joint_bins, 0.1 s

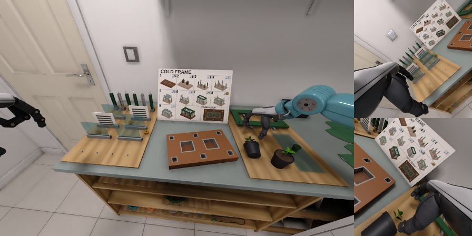R joints 111 57 -99 93 84 -53 23, 615 -287 914, -5 4 -100, 95 30 -4, 74, tips 15 3 124, 24 91 125, 7 92 125. L joints -21 81 82 134 95 -100 35, 359 393 1072, 0 0 -100, -100 0 0, 49, tips 15 -3 125, 16 -90 125, 6 -44 75. Torso joints 205. Base. Head 6 37. Camera 199 9 1272, 79 8 -61, 10 -99 0

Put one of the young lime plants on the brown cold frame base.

125 127 132 121 143 125 103 197 128 128 128 128 128 128 127 128 128 128 128 128 128 128 128 128 131 128 128 128 128 128 128 128 128 128 128 128 128 128 128 128
